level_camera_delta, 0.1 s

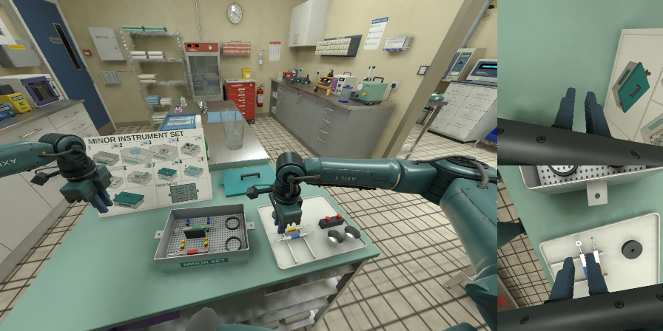R 92 422 307, 0 100 1, -20 -1 98, 18. L -446 393 357, 0 100 1, -11 -1 99, 16. Base. Camera 517, 0 56 83, 100 0 0

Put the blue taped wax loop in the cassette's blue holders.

R545514508500498500500 L500500500
